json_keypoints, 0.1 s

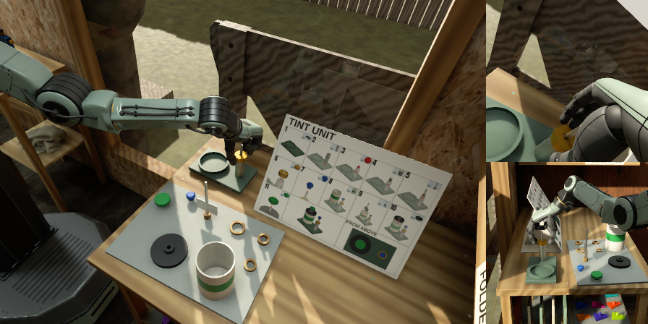R 742 362 112, 1 3 -100, 26 97 3, 47, tips 19 23 149, 30 88 150, 8 89 150, -14 48 80. Camera 1011 -292 770, -26 67 -70, 91 41 5
{"arm": {"points": [740.9, 358.0, 231.7, 733.7, 329.5, 110.6, 751.0, 394.0, 112.9], "thumb": [19.4, 22.5, 149.0], "index": [30.4, 88.1, 150.4], "middle": [8.3, 89.0, 150.1], "ring": [-13.6, 48.3, 79.6]}}

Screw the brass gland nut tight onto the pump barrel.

{"arm": {"points": [742.2, 358.4, 232.5, 737.2, 330.9, 111.2, 748.7, 395.7, 113.9], "thumb": [19.4, 21.5, 149.0], "index": [30.4, 86.1, 150.4], "middle": [8.3, 88.0, 150.0], "ring": [-13.6, 48.0, 79.1]}}
